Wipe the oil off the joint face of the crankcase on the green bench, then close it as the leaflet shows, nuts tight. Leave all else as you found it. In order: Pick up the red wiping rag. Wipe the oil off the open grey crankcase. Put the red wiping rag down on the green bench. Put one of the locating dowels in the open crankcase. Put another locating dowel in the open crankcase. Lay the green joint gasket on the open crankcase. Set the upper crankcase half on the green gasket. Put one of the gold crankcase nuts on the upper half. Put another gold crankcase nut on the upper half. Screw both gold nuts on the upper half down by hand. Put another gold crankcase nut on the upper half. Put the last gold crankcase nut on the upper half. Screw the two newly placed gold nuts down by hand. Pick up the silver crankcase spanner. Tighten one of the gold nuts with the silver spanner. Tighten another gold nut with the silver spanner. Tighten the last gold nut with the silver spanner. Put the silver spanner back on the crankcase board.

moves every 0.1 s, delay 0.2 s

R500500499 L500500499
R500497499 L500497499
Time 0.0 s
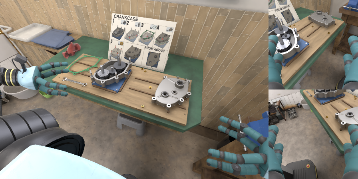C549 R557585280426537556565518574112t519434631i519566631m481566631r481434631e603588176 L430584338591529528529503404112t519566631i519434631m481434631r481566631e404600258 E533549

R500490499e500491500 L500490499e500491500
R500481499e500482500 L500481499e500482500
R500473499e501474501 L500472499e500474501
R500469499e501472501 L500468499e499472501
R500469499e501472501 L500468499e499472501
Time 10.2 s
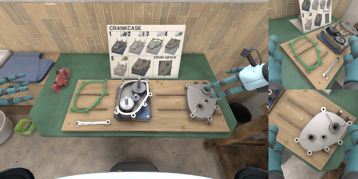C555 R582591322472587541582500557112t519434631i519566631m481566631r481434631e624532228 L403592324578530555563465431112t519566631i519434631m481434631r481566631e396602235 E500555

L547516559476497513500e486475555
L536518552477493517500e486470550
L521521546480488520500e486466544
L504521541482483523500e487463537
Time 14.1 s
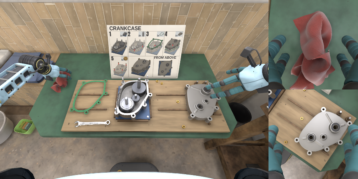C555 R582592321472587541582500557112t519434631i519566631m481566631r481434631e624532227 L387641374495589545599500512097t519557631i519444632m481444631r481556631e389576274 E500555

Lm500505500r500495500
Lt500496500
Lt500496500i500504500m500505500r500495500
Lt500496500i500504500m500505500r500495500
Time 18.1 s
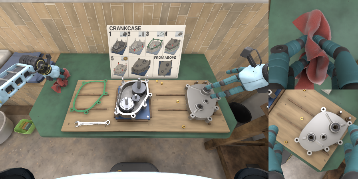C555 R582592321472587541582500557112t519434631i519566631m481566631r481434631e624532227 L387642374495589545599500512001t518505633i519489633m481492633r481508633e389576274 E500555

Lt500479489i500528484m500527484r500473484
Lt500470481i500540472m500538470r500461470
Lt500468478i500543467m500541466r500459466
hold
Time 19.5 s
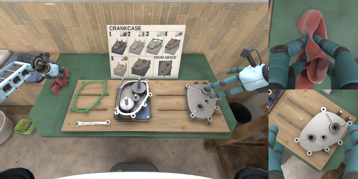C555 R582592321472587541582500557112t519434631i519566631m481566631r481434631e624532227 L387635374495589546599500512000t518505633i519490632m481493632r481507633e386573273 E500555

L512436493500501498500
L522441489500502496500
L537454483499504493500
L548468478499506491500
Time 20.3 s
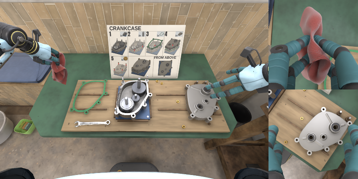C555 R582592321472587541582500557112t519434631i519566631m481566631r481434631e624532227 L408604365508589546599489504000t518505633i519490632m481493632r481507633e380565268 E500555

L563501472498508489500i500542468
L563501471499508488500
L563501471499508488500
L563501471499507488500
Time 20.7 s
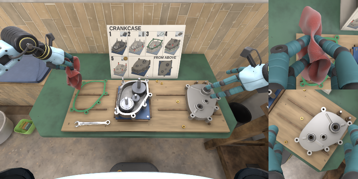C555 R582592321472587541582500557112t519434631i519566631m481566631r481434631e624532227 L427604357520588544598478497000t518505633i519490632m481493632r481507632e380566266 E500555

L563501472499507488500
L563501472499507488500r500460467
L563501472499508488500
L562501472499508489500t500468478
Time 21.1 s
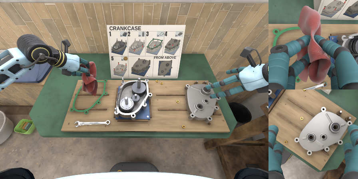C555 R582592321472587541582500557112t519434631i519566631m481566631r481434631e624532227 L449604348535584541594466490000t519505633i519490632m481493632r481507632e381569267 E500555

L559501473499507490500e512513513
L553500475499506490500
L541500481499505492500
L528500486500504494500
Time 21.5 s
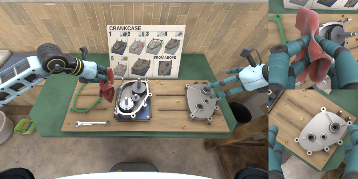C555 R582592321472587541582500557112t519434631i519566631m481566631r481434631e624532227 L470605339548580537588455483000t519506633i519490632m481493632r481507632e385574272 E500555

L514500492
hold
hold
hold
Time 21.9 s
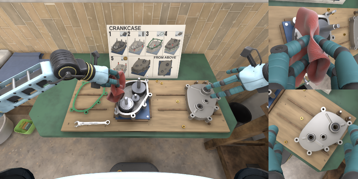C555 R582591321472587541582500557112t519434631i519566631m481566631r481434631e623532227 L479605335554577535584450480000t519506633i519490632m481493632r481507632e387576273 E500555

hold
hold
hold
L498500500
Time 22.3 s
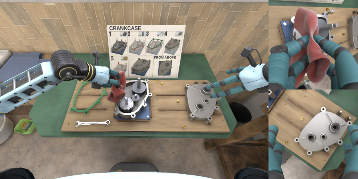C555 R582591321472587541582500557112t519434631i519566631m481566631r481434631e624532227 L480605335554576535584450480000t519506633i519490632m481493632r481507632e387576273 E500555

hold
hold
hold
hold
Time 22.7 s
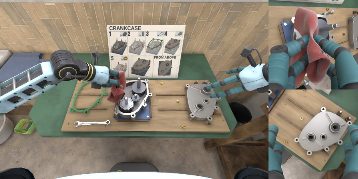C555 R582591321472587541582500557112t519434631i519566631m481566631r481434631e624532227 L479605335554576535584449480000t519506633i519490632m481493632r481507632e387576273 E500555

hold
hold
hold
hold
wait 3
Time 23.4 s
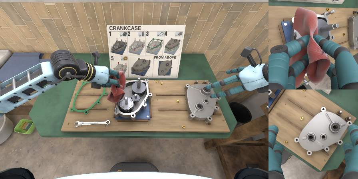C555 R582591321472587541582500557112t519434631i519566631m481566631r481434631e624532227 L479605335554576535584450480000t519506633i519490632m481493632r481507632e387576273 E500555

hold
hold
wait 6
L497506498
L495513498
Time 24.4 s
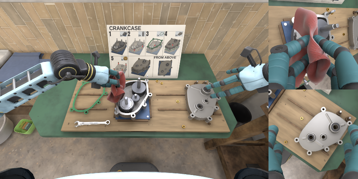C555 R582591321472587541582500557112t519434631i519566631m481566631r481434631e624532227 L479605335554576535584450480000t519506633i519490632m481493632r481507632e387576273 E500555

L493526498
L493535499
L497539499
L501536499
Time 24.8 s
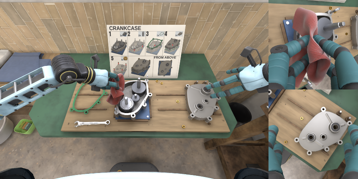C555 R582591321472587541582500557112t519434631i519566631m481566631r481434631e624532227 L478612335555576535584449479000t519506633i519490632m481493632r481507632e386577270 E500555

L505530501
L506524504
L506515514
L506507523
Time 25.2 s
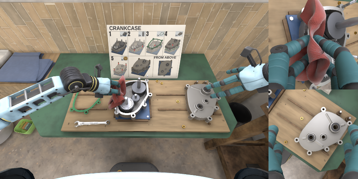C555 R582591321472587541582500557112t519434631i519566631m481566631r481434631e624532227 L479623335555576534584449480000t519506633i519490632m481493632r481507632e388581270 E500555

L504502527
L503501524
L501501508
L498501489
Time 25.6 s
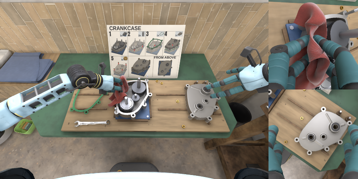C555 R582591322472587541582500557112t519434631i519566631m481566631r481434631e623532228 L480625344555576534584449479000t519506633i519490632m481493632r481507632e393584275 E500555

L495501470
L493501458
L494501453
L496502455
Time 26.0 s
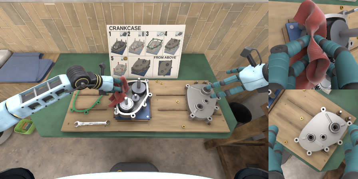C555 R582592321472587541582500557112t519434631i519566631m481566631r481434631e623532227 L480625337554576535584449479000t519506633i519490632m481493632r481507632e389583270 E500555

L498502466
hold
L501502501
L502502519
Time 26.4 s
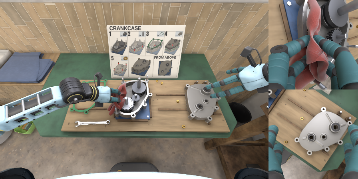C555 R582591322472587541582500557112t519434631i519566631m481566631r481434631e624532228 L479625326555576535584449479000t519506633i519490632m481493632r481507632e385581264 E500555

L503501536
L504501545
L504501545
L504501537
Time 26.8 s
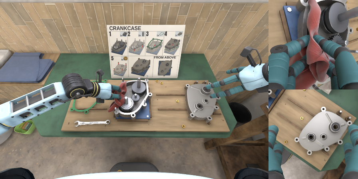C555 R582591322472587541582500557112t519434631i519566631m481566631r481434631e624532228 L480625335555576534584449480000t519506633i519490632m481493632r481507632e389583270 E500555

L502501520
L499501502
L496501482
L494501468
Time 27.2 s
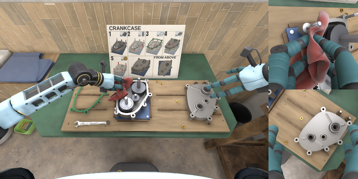C555 R582592321472587541582500557112t519434631i519566631m481566631r481434631e623532227 L481625344555576534584449480000t519506633i519490632m481493632r481507632e393584275 E500555

L494501457
L494501454
L496501458
L498501468
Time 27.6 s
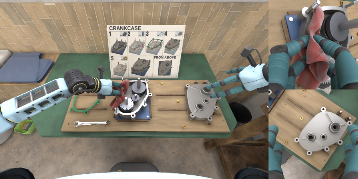C555 R582591321472587541582500557112t519434631i519566631m481566631r481434631e624532227 L479625332554576535584449480000t519506633i519490632m481493632r481507632e387582268 E500555

L499502488
L500502507
L501501522
L501499528
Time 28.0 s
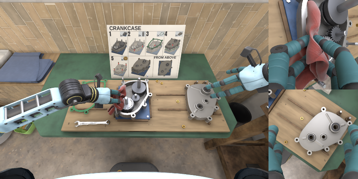C555 R582591322472587541582500557112t519434631i519566631m481566631r481434631e624532228 L479625326555576535584449479000t519506633i519490632m481493632r481507632e385581265 E500555

L501489523e507497515
L499477514
L498458505
L495446499
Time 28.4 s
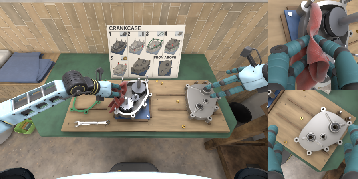C555 R582592321472587541582500557112t519434631i519566631m481566631r481434631e624532227 L479622334554577534584449480000t519506633i519490632m481493632r481507632e388581269 E500555

L485444498
L473452499
L456467500
L443480500
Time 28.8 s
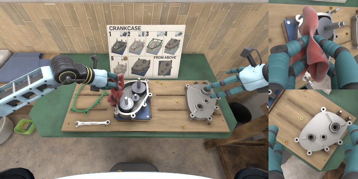C555 R582592321472586541582500557112t519434631i519566631m481566631r481434631e623532227 L475605335554576535584450480000t519506633i519490632m481493632r481507632e384574270 E500555

L436490499
L438495499
L451497499
L466498500
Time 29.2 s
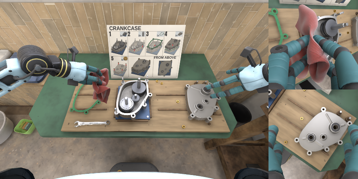C555 R582591321472587541582500557112t519434631i519566631m481566631r481434631e624532227 L453599335555576535584449479000t519506633i519490632m481493632r481507632e376563258 E500555

L482499500
hold
hold
hold
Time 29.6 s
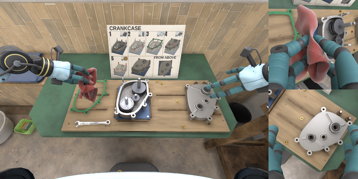C555 R582592322472587541582500557112t519434631i519566631m481566631r481434631e624532228 L447599335555576535584449479000t519506633i519490632m481493632r481507632e374559253 E500555

hold
hold
L500500498
hold
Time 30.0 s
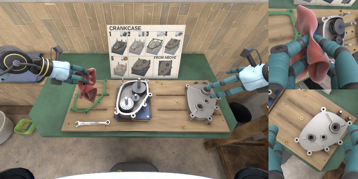C555 R582592321472587541582500557112t519434631i519566631m481566631r481434631e624532228 L447599335555576535584449479000t519506633i519490632m481493632r481507632e374559253 E500555

hold
hold
hold
hold
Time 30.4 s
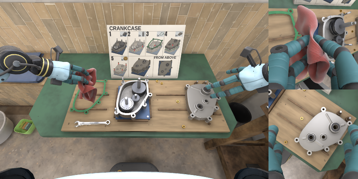C555 R582592321472587541582500557112t519434631i519566631m481566631r481434631e624532227 L447599335555576535584449479000t519506633i519490632m481493632r481507632e373559252 E500555

hold
hold
hold
hold
